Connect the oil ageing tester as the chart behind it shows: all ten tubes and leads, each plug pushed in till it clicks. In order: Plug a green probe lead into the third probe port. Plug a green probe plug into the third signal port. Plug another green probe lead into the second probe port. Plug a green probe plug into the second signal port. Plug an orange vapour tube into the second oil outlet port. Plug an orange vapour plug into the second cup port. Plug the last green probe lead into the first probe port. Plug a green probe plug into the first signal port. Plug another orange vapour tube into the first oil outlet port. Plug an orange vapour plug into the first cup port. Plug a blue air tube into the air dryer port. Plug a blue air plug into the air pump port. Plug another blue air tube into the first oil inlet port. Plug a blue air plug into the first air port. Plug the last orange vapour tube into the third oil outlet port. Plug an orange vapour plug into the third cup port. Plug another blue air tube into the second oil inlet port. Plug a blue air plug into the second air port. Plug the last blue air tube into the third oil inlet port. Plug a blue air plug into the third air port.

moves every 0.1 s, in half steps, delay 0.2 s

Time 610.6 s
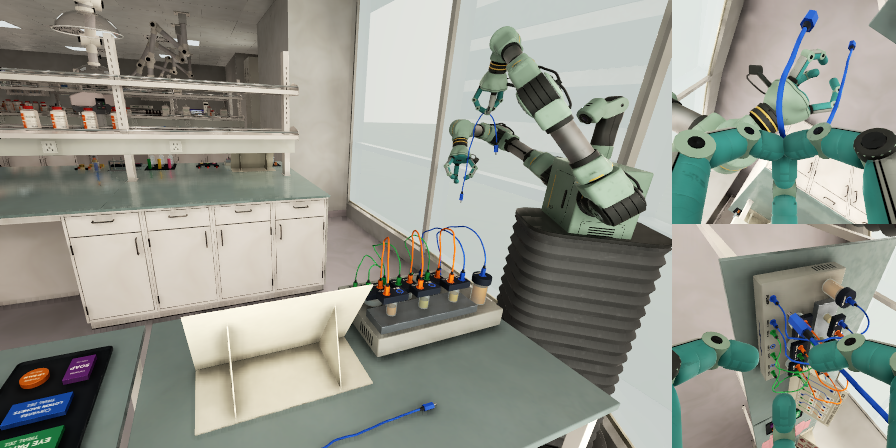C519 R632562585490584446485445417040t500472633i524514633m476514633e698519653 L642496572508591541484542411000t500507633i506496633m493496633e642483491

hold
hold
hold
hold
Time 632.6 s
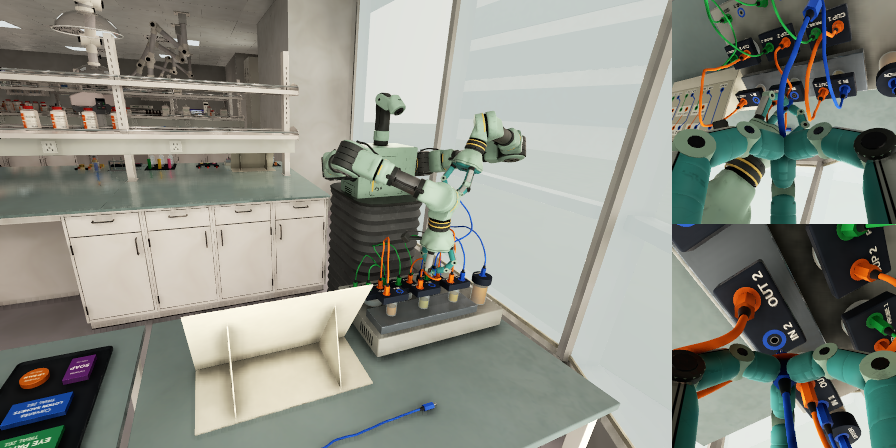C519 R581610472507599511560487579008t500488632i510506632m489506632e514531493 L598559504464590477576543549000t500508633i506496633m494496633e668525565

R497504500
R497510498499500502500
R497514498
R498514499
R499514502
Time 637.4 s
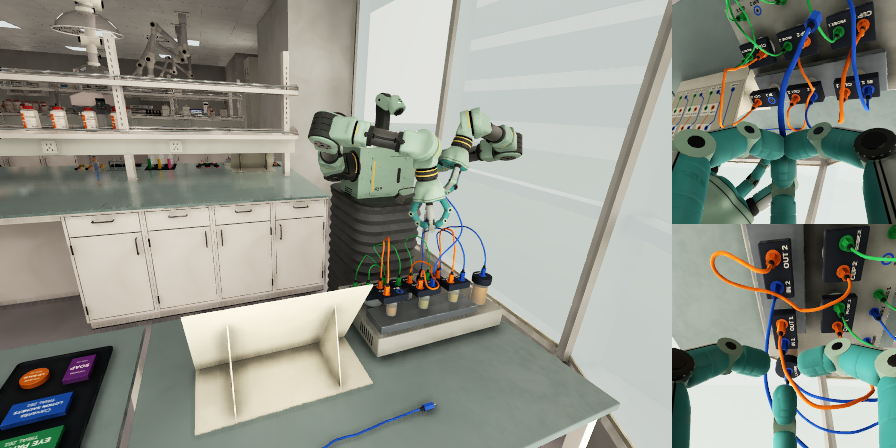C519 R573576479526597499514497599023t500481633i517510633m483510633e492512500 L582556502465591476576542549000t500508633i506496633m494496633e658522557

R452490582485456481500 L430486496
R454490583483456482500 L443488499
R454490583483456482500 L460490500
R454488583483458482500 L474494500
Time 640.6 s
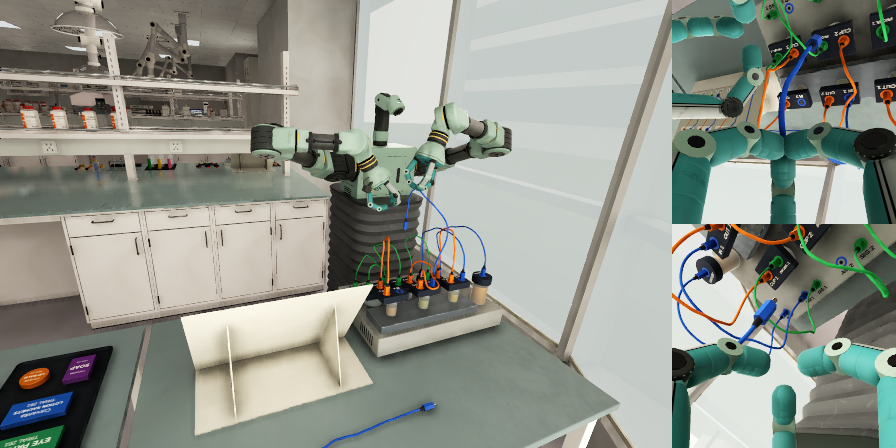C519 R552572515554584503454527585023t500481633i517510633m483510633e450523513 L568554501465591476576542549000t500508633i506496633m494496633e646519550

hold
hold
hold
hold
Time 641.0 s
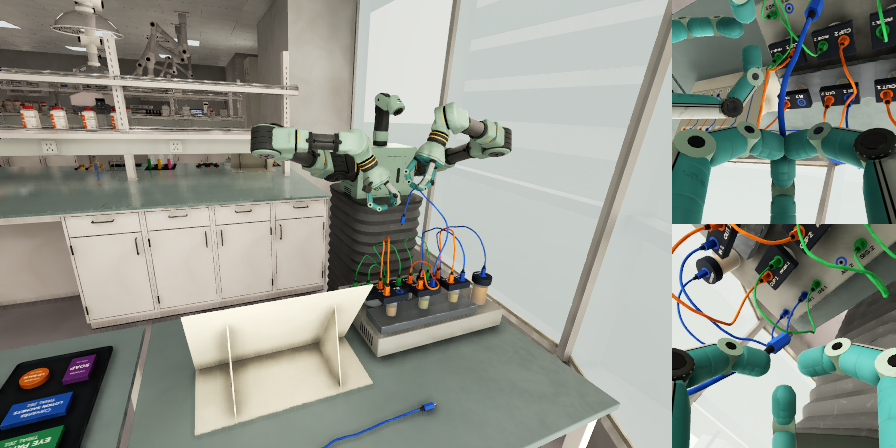C519 R552572515554584503454527585023t500481633i517510633m483510633e450523513 L568554501465591476576542549000t500508633i506496633m494496633e646519550

hold
hold
hold
hold
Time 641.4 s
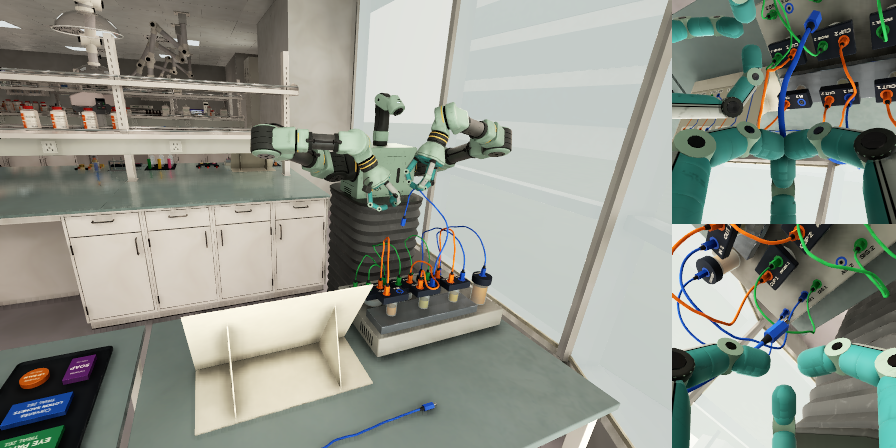C519 R552572515554584503454527585023t500481633i517510633m483510633e450523513 L568554501465591476576542549000t500508633i506496633m494496633e646519550

hold
hold
hold
hold
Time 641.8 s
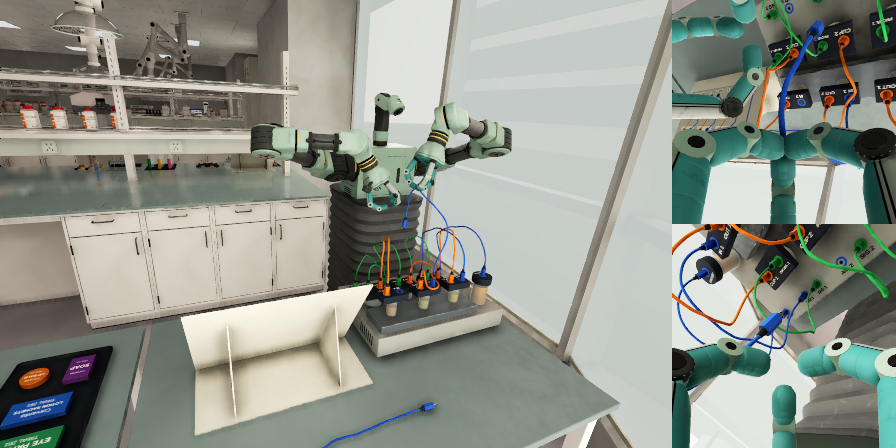C519 R552572515554584503454527585023t500481633i517510633m483510633e450523513 L568554501465591476576542549000t500508633i506496633m494496633e646519550

hold
hold
hold
hold
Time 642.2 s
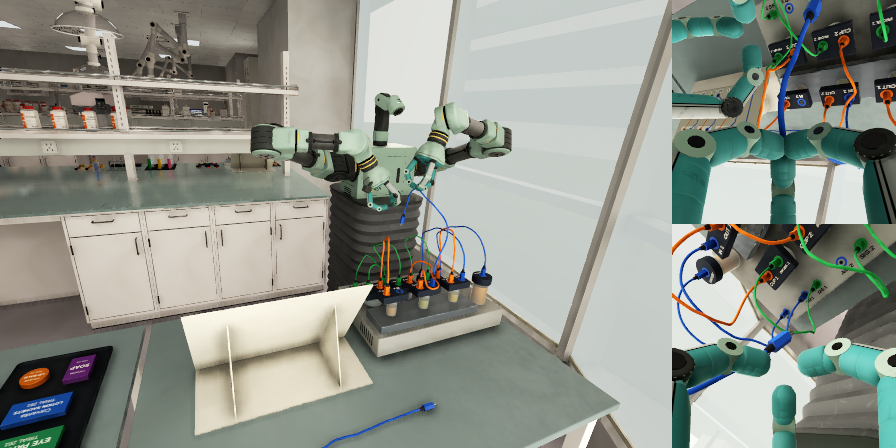C519 R552572515554584503454527585023t500481633i517510633m483510633e450523513 L568554501465591476576542549000t500508633i506496633m494496633e646519550

hold
hold
hold
hold
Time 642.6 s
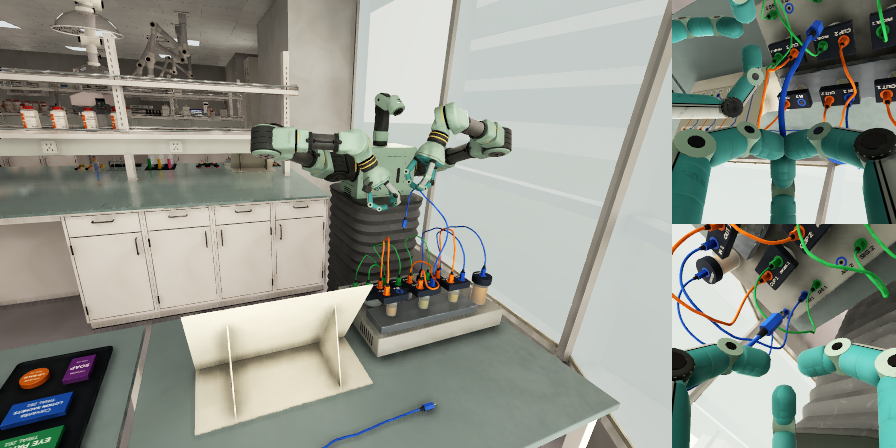C519 R552572515554584503454527585023t500481633i517510633m483510633e450523513 L568554501465591476576542549000t500508633i506496633m494496633e646519550

hold
hold
hold
hold
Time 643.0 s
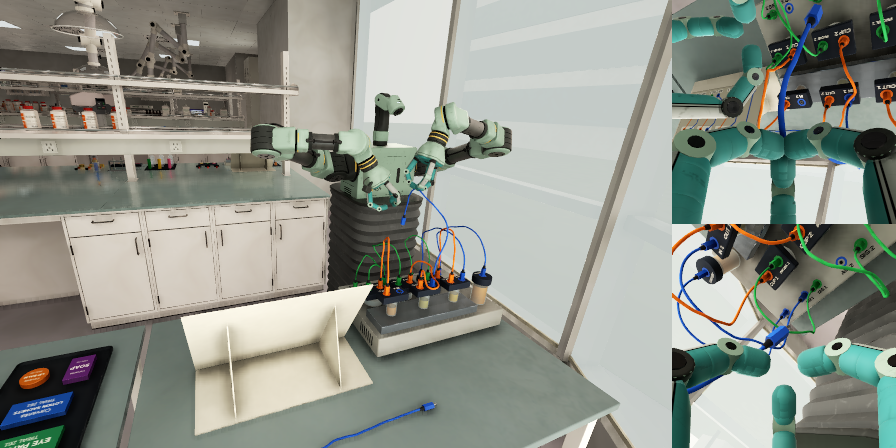C519 R552572515554584503454527585023t500481633i517510633m483510633e450523513 L568554501465591476576542549000t500508633i506496633m494496633e646519550

hold
hold
hold
hold
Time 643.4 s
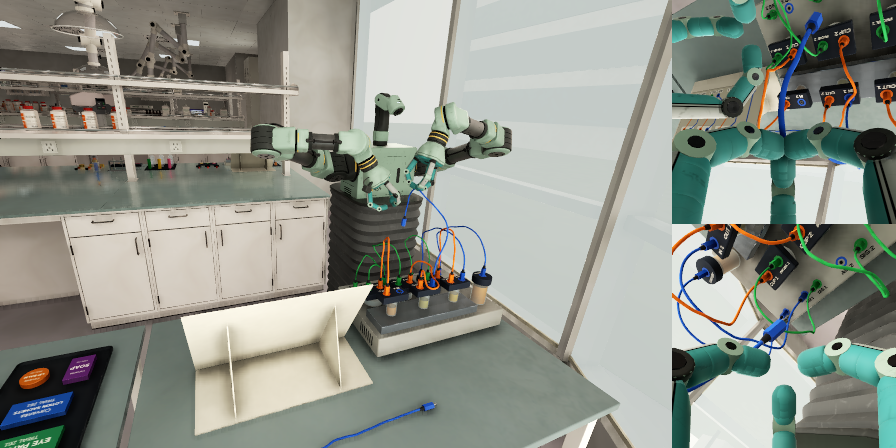C519 R552572515554584503454527585023t500481633i517510633m483510633e450523513 L568554501465591476576542549000t500508633i506496633m494496633e646519550

hold
hold
hold
hold
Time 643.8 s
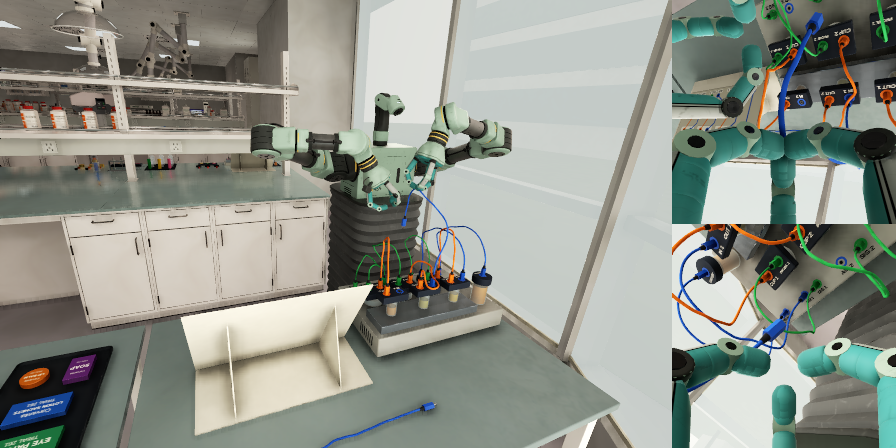C519 R552572515554584503454527585023t500481633i517510633m483510633e450523513 L568554501465591476576542549000t500508633i506496633m494496633e646519550

R509504502503496500500t500493500i506503500m495503500
R516510499504492501500t500488501i510506500m490506500
R530524498512484501500m491505500
R542534497515476504500t500495500
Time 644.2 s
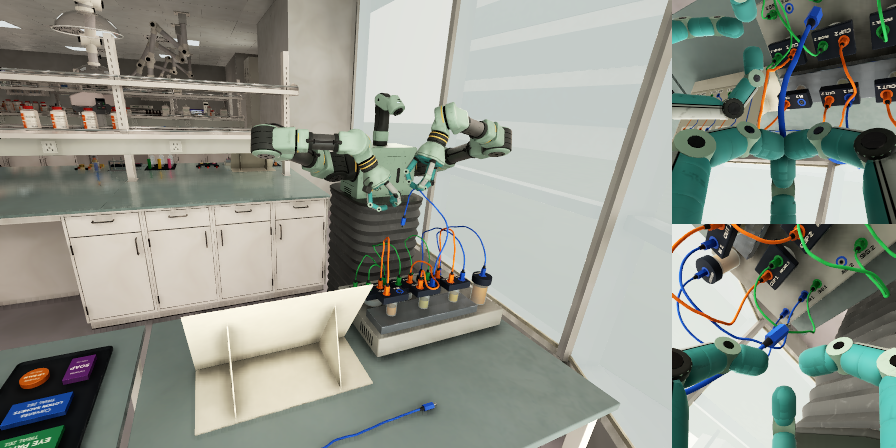C519 R553573515554584505452526584034t500474633i521512633m479512633e451523512 L568554501465591476576542549000t500508633i506496633m494496633e646519550

R550544498516474502500
R552546502513478503500t500500499
R545544507509486502500
R536538512
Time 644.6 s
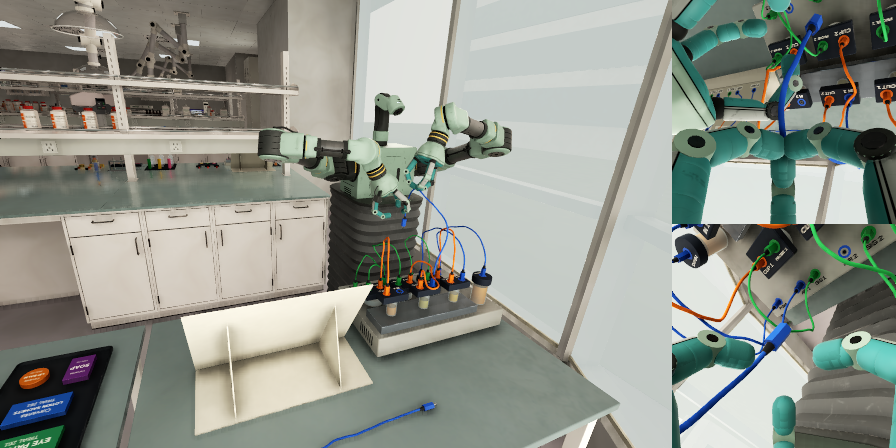C519 R560579514551584518442518579046t500469633i527515633m473515633e460526505 L568554501465591476576542549000t500508633i506496633m494496633e646519550

R526530512e532506482
R519520512e523502487 L499496504
Re513500493
R506504505
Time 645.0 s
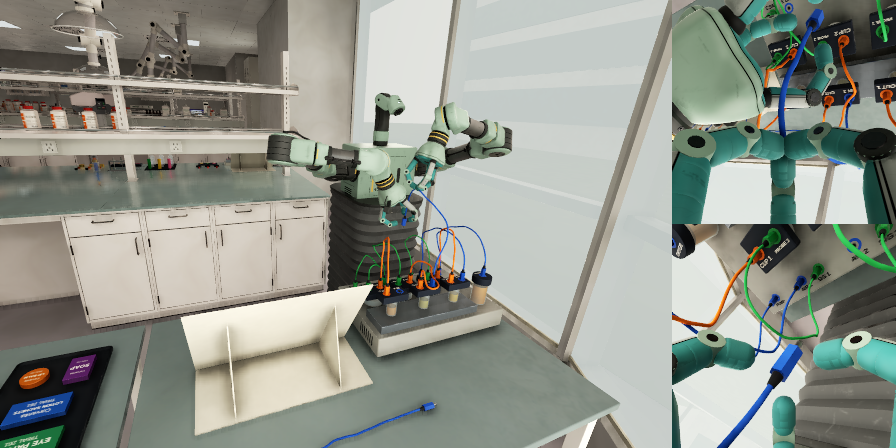C519 R565585516550584522439516578046t500469633i527515633m473515633e466527502 L568554501465591476576542549000t500508633i506496633m494496633e646519550

hold
hold
hold
hold
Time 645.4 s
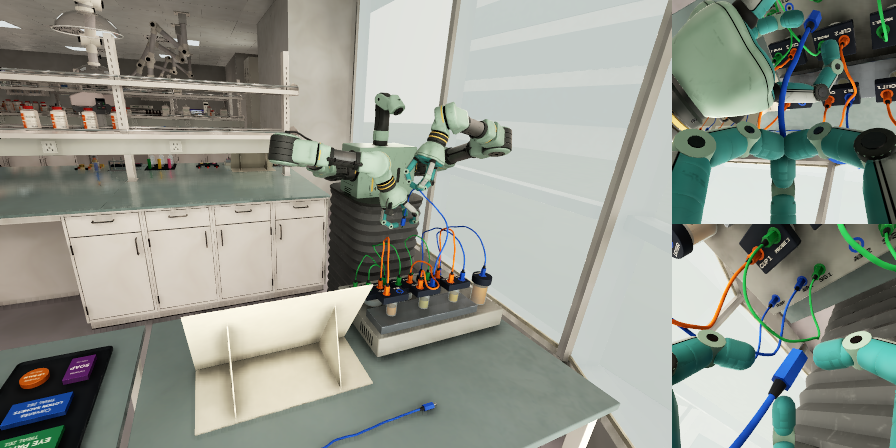C519 R565586516550584521439516578046t500469633i527515633m473515633e466527501 L568554501465591476576542549000t500508633i506496633m494496633e646519550

hold
hold
hold
R502496501t500503500i495497500m504498500
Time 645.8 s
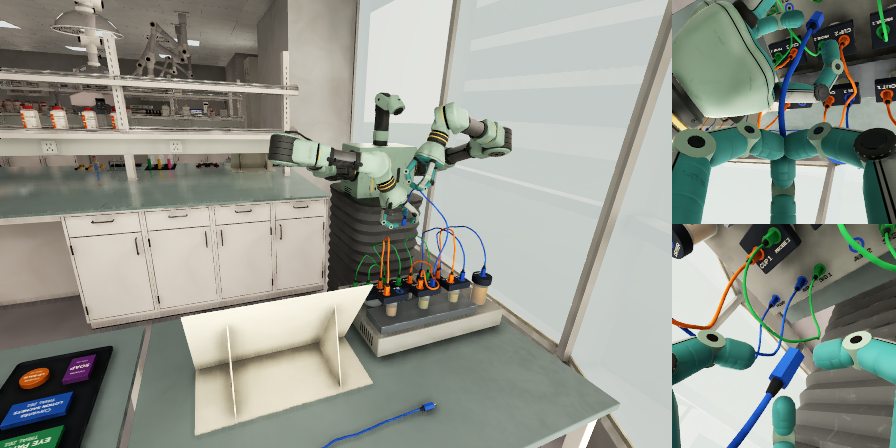C519 R565586516550584521439517578046t500469633i527515633m473515633e466527501 L568554501465591476576542549000t500508633i506496633m494496633e646519550

R503496500
Rt500504500m504497500
Rt500506500i495497500m504497500
Ri495497500m504497500
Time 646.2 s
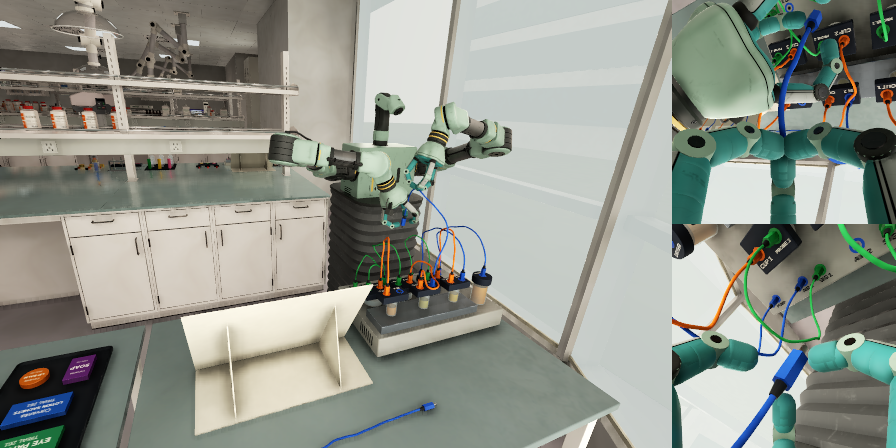C519 R566586515550584521439517578038t500472633i523513633m477513633e466527501 L568554501465591476576542549000t500508633i506496633m494496633e646519550

Rt500504500i495497500m505498500
Rt500503500i495497500m505498500
Rt500503500i495497500m505498500
Rt500504500i495497500m504497500
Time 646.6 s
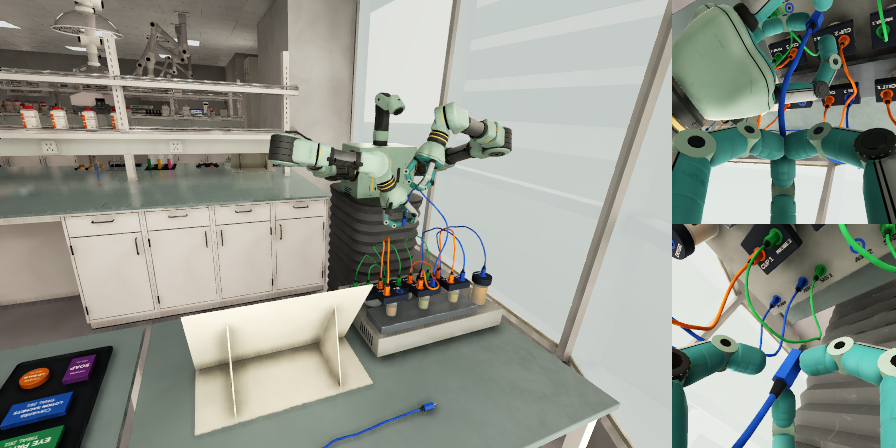C519 R566586515550584521439517578026t500478633i517510633m482511633e467527501 L568554501465591476576542549000t500508633i506496633m494496633e646519550

Rt500504500i495497500m504497500
Rt500504500i495497500m504497500
Rt500505500i495497500m505498500
Rt500505500i495497500m505498500
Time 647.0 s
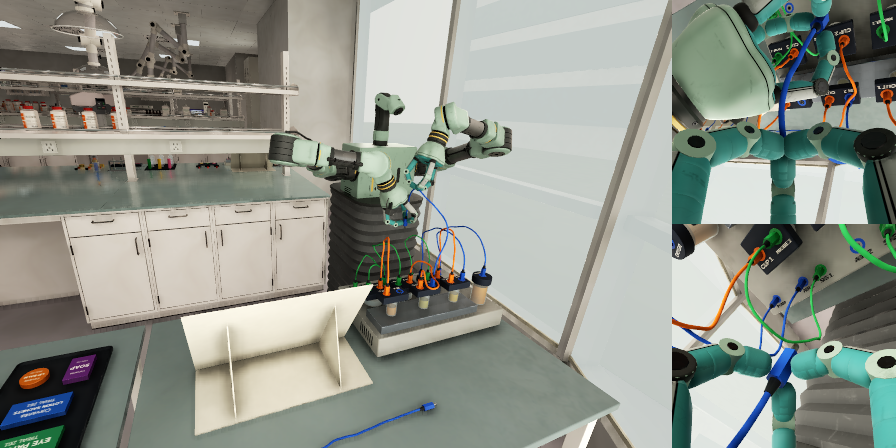C519 R566586515550584521439517578014t500483633i511506633m487507633e467527501 L568554501465591476576542549000t500508633i506496633m494496633e646519550

Rt500503498i496498497m504498497
Rt500508493i488493489m512492489
Rt500514488i481489480m519488481
Rt500515488i480488479m521488481
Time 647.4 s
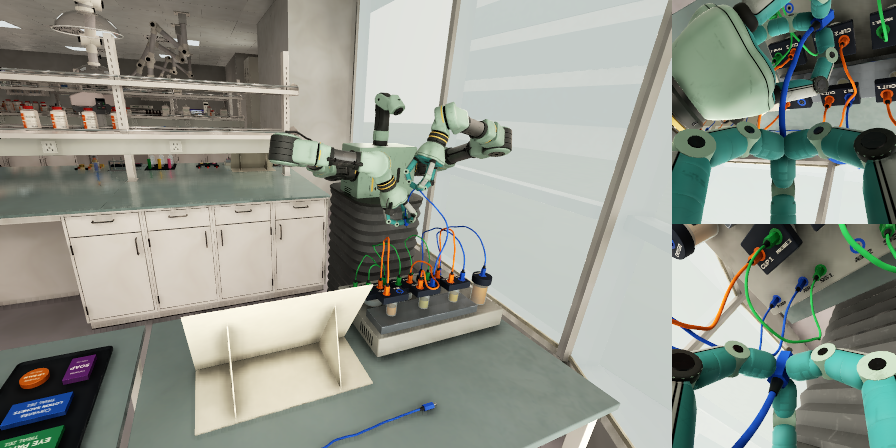C519 R566586515550584521439517578009t500485632i509505633m489507632e467527501 L568554501465591476576542549000t500508633i506496633m494496633e646519550

Rt500514490i480489480
Rt500507495i489494491m511494492
Rt500499500i500499500m501500500
Rt500498500i501501500m499501500
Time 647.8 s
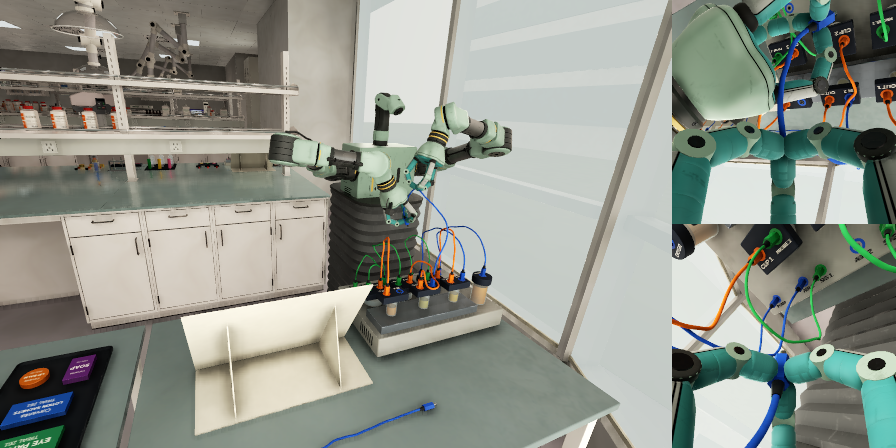C519 R566586515550584521439517578008t500486631i508505632m489506632e467527501 L568554501465591476576542549000t500508633i506496633m494496633e646519550

Rt500497500i503502500m498501500
Rt500497500i503502500m497501500
Rt500493500i511506500m493504500
Rt500493500
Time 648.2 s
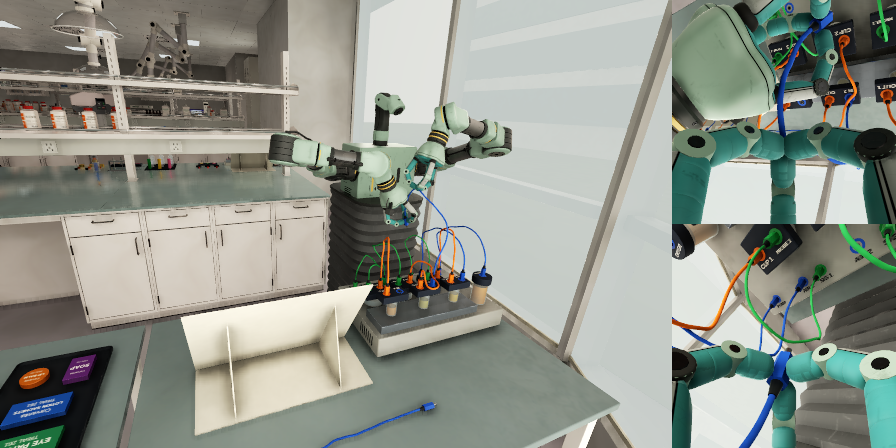C519 R566586515550584521439517578014t500482632i511506632m486507632e467527501 L568554501465591476576542549000t500508633i506496633m494496633e646519550

Rt500497500i507504500
Rt500500501
hold
hold
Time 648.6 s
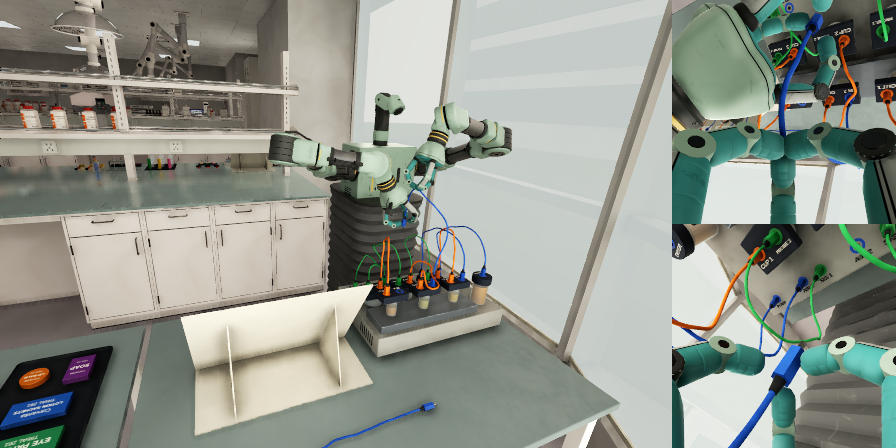C519 R566586515550584521439517578029t500477632i520511633m480511632e467527501 L568554501465591476576542549000t500508633i506496633m494496633e646519550

hold
hold
hold
hold
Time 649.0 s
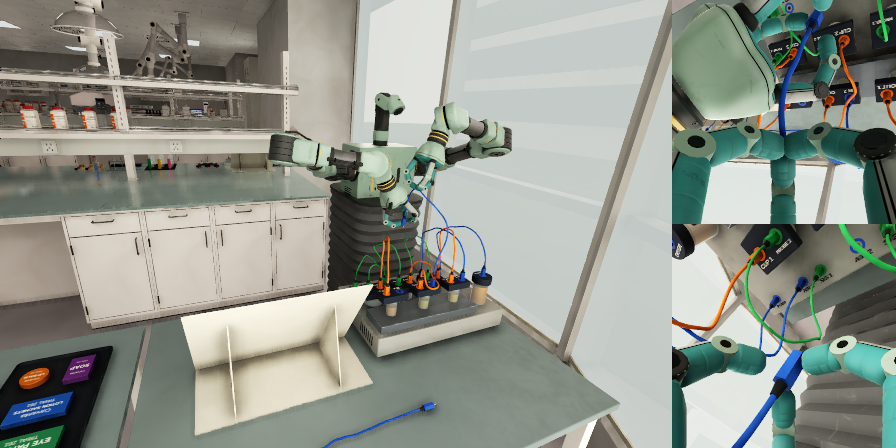C519 R566586515550584521439517578029t500477633i520511633m480511632e467527501 L568554501465591476576542549000t500508633i506496633m494496633e646519550

hold
hold
hold
R503500500t500506500i496498500m504498500
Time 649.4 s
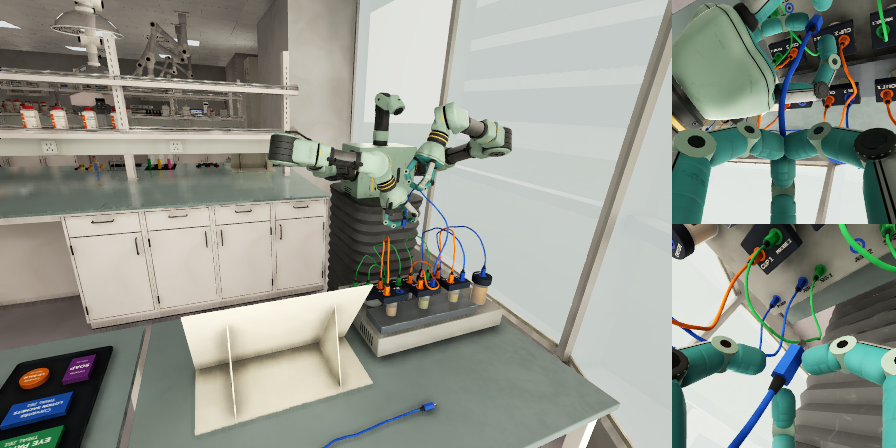C519 R566586515550584521439517578029t500477633i520511633m480511632e467527501 L568554501465591476576542549000t500508633i506496633m494496633e646519550

R502502497
Rt500505500i496498500m504498500
Rt500504500i496498500m504498500
Rt500503500i496498500m504498500
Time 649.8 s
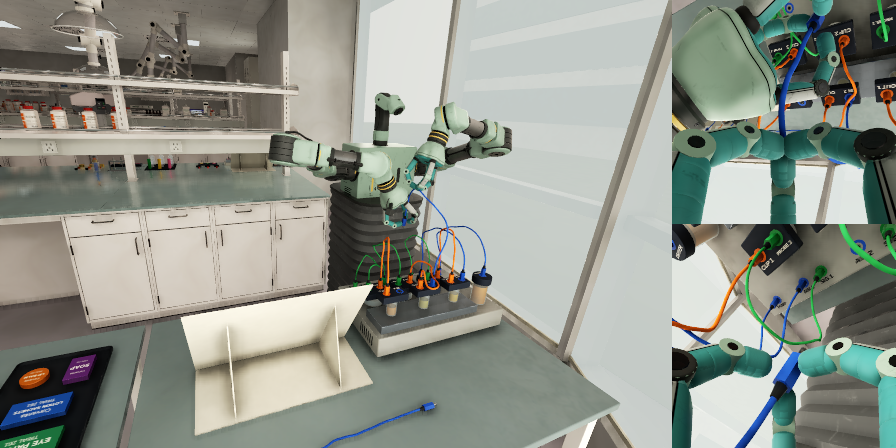C519 R566586514550584521439517578020t500483633i516509633m484509632e467528501 L568554501465591476576542549000t500508633i506496633m494496633e646519550

Rt500504500i496498500m504498500
Rt500504500i496497500m504498500
Rt500499500i496497500m499500500
Rt500503498i496497497m505497497
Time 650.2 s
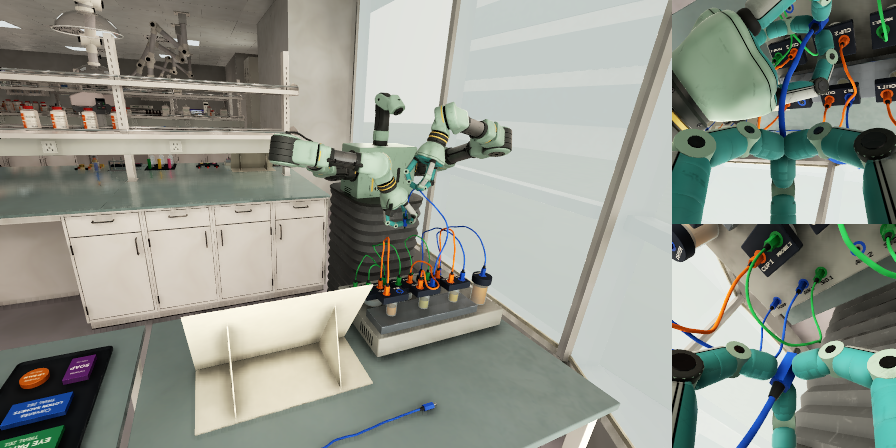C519 R566586514550584521439517578012t500487633i512507633m487508633e467528501 L568554501465591476576542549000t500508633i506496633m494496633e646519550

Rt500509493i488494490m513492490
Rt500513491i486492487m517491487
Rt500511492m515492488
Rt500510493i487493489m514492489
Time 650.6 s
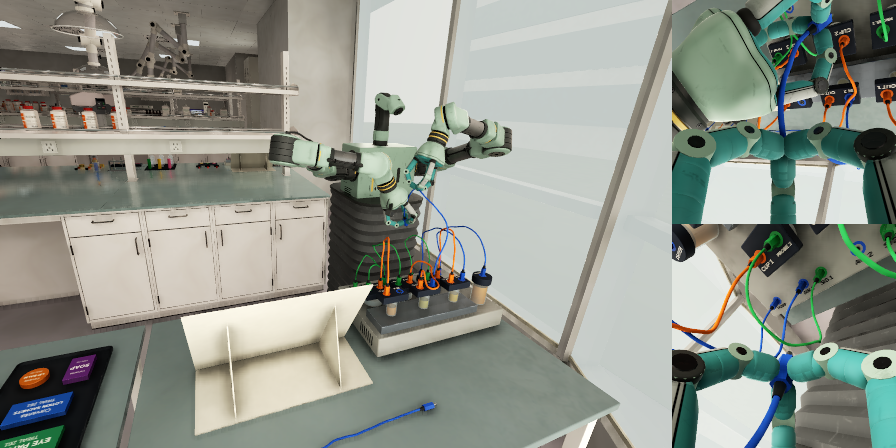C519 R566586514550584521439517578008t500488631i510506632m488506631e467528501 L568554501465591476576542549000t500508633i506496633m494496633e646519550

hold
Lt500485487i481511480m519512480
Lt500497493i493504490m507505490
Lt500511500i508495498m491496498
Lt500516500i514492500m486492500
Lt500516501i516491502m484491502
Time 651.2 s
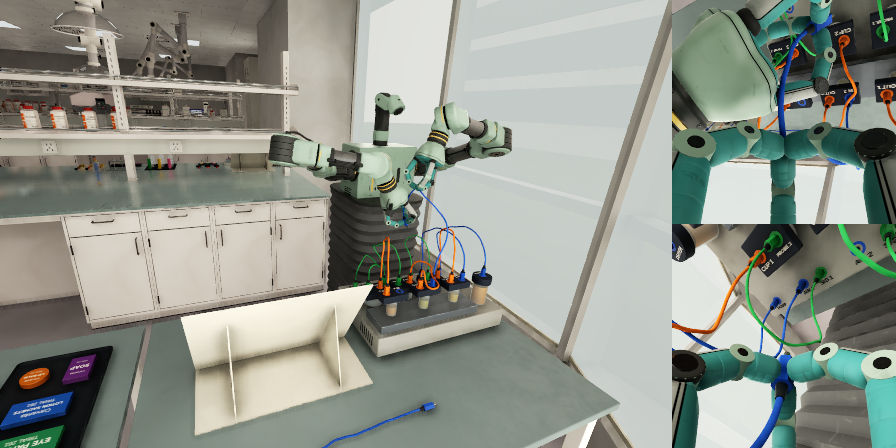C519 R566586514550584521439517578008t500489631i510506632m488507631e467528501 L568554501465591476576542549001t500509632i507496632m493496632e646519550

Lt500508500i510495502m490494502
Lt500502500i503498501m496498501
Lt500499500
hold
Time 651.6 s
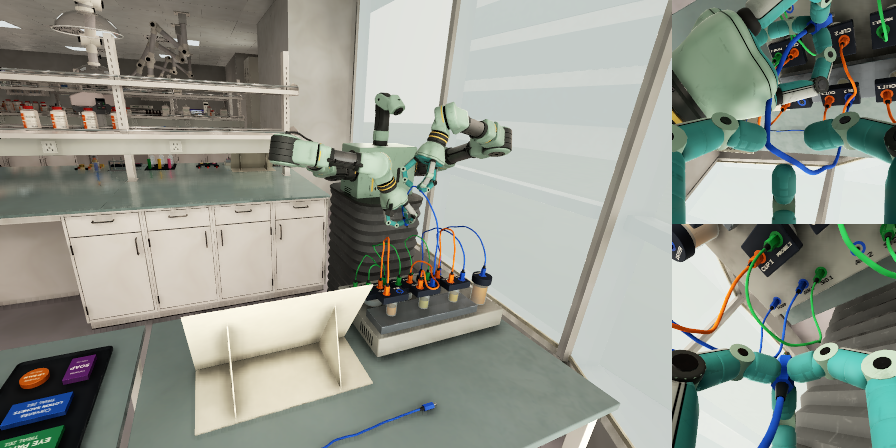C519 R566586514550584521439517578008t500489631i510506632m489507631e467528501 L568554501465591476576542549033t500525632i521488633m479488632e646519550

Lm501500500
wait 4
L504496505
L508494509
L519490515
L530486523501500498500
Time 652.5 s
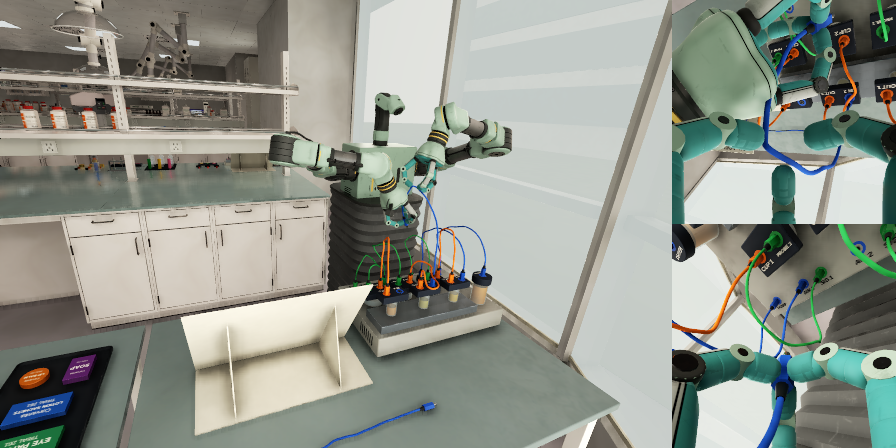C519 R566586514550584521439517578008t500489631i510506632m489507631e467528501 L568554501465591476576542549032t500524632i521488633m479488633e647519550

Rt500509494i486493488m514491489 L539486528504500495500
L542486530509502489500
L541492529513504480500
R500498503 L538496526518506471500
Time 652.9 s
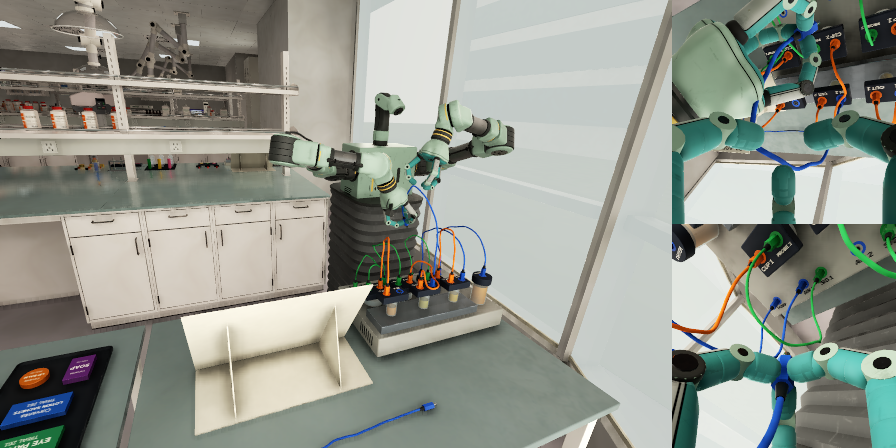C519 R566586514550584521439517578008t500489631i510506632m488507631e467528501 L574552505468592479578539550032t500524632i521488633m479488633e650517553

L533500526521506466500
L532502524522506464500
L529502522520506467500
L524500518517504475500
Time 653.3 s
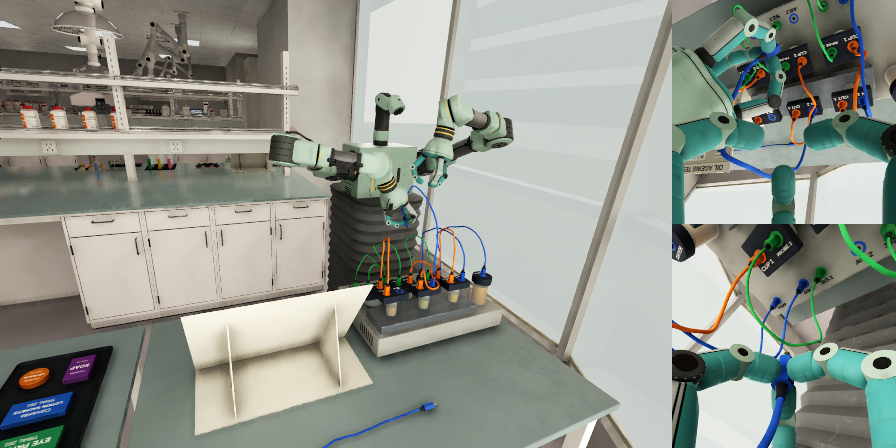C519 R566586514550584521439517578008t500489631i510506632m488507631e467528501 L580553509484598490584518550032t500524632i521488633m479488633e646510555

L517498513511502483500
L511498509
hold
hold
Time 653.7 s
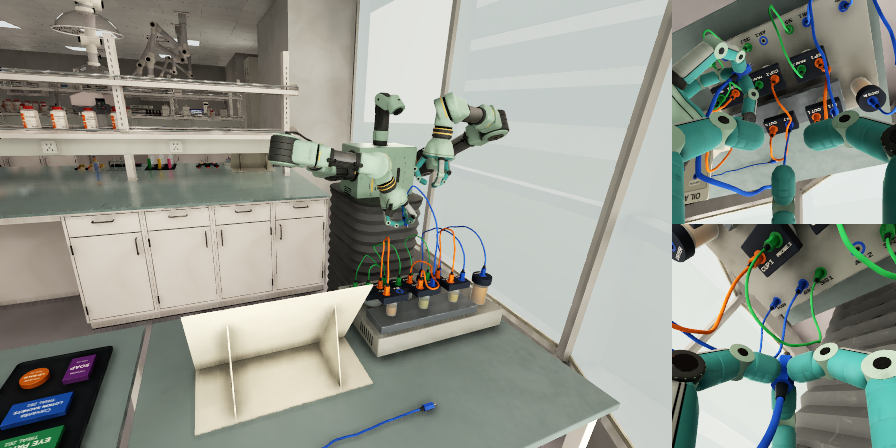C519 R566586514550584521439517578008t500489631i510506632m488507631e467528501 L583553511493600497586507550032t500524632i521488633m479488633e642505555

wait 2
L513496510500502500500t500499500i499501500m501501500
L528494519500504500500
R499502504499504502500 L559488535499506502500
R500508507499510504500 L586486549499508502500
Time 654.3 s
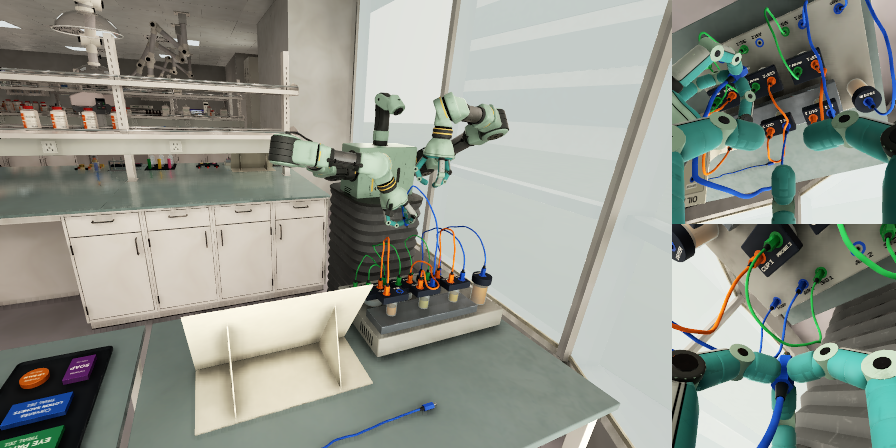C519 R566586514550584521439517578008t500489631i510506632m488507631e467528501 L584553511494600497587507549030t500523632i520488633m480488633e643505556

R495518509499522512500 L605482558499510502500
R493528512499532517500 L608482560499512502500
R489536514499538522500 L589484551499510502500
R485540516497542523500 L564488539500508500500
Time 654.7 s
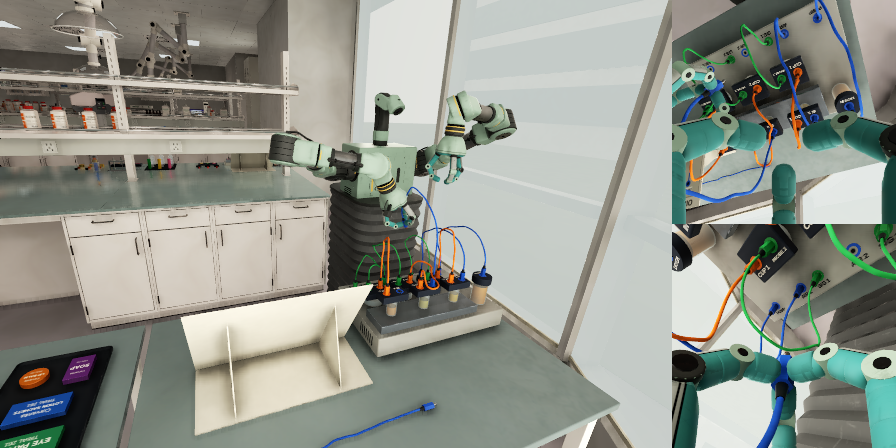C519 R565590515547587515448513584008t500489631i510506632m488507631e468526501 L601550520493600496589508544030t500523632i520489633m480488633e656505566

R485542516499544524500 L536492522
R483542515499546524500e550472491
R485542513499546524500i484493486m515490487e560478488
R485542513498546526500 L500498503500500500500
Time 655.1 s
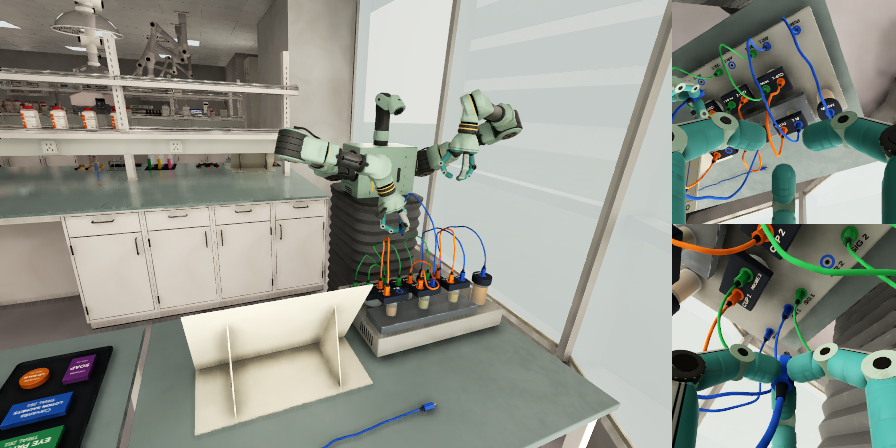C519 R563596517539592506465509593008t500489631i510506632m488507631e473523500 L607549524492600496590508542030t500523632i520489633m480488633e662505572

R486542515498544526500m515490488
R486542515498544526500
R486544515497544523500t500510494m516489487
R486548515497544523500
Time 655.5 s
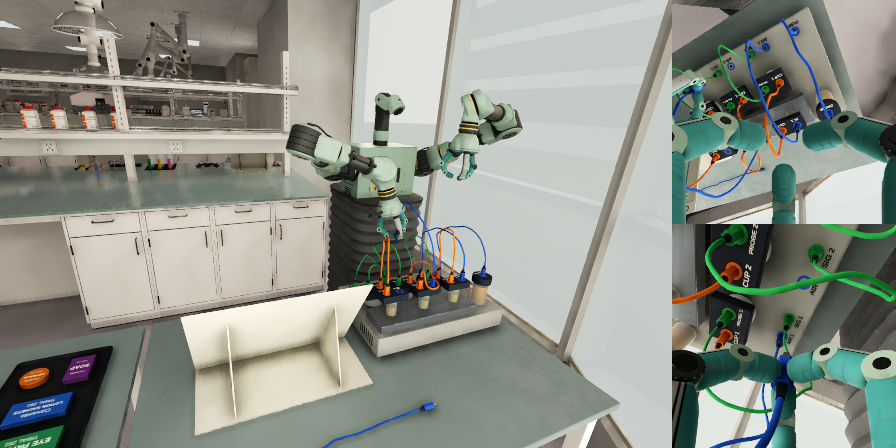C519 R560603518526597497488507599008t500489631i510506632m488506631e484521498 L607549524493600497590508542030t500523632i520489633m480488633e662505572

R486562515498536519500
R486582515499528514500e563548478
R487602510500516510500
R492612507
